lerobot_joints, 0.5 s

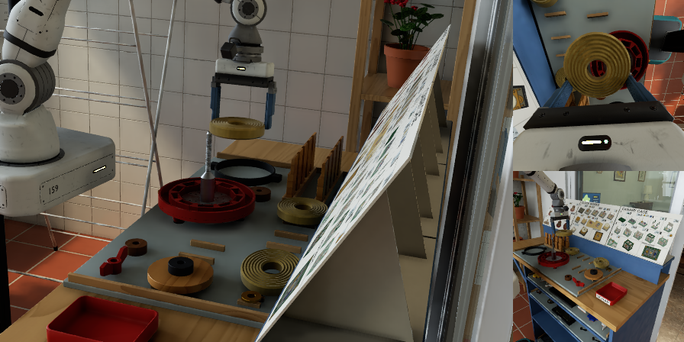R joints -19 17 108 -7 55 -75, 517 135 234, 3 -10 -99, -99 -14 -1, 102. Torso joints 549. Base. Camera 1110 -1098 604, -39 86 -33, 90 43 6
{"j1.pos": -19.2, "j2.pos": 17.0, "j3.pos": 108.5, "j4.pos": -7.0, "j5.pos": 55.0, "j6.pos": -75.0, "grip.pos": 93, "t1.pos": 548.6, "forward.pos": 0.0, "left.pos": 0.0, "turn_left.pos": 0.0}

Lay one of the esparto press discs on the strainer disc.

{"j1.pos": -25.6, "j2.pos": 8.5, "j3.pos": 116.3, "j4.pos": -9.6, "j5.pos": 57.4, "j6.pos": -67.7, "grip.pos": 84, "t1.pos": 548.6, "forward.pos": 0.1, "left.pos": 0.0, "turn_left.pos": 0.0}
